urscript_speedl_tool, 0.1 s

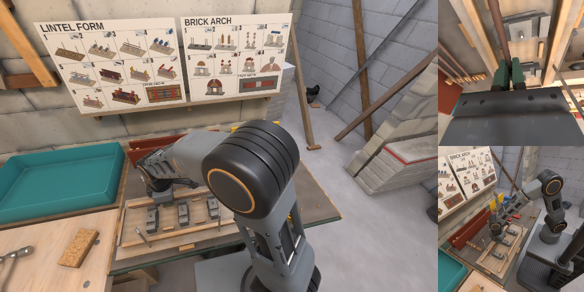R -176 564 316, 0 100 0, 22 0 -98, 9. Base. Head -12 44. Camera 677, 0 69 72, 100 0 0

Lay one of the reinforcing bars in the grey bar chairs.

speedl(in_tool([-0.003, -0.001, 0.070, 0.00, 0.00, 0.00]), a=5)
rq_move(255)
set_base([0.000, 0.000, 0.00])
set_head([0.00, 0.00])
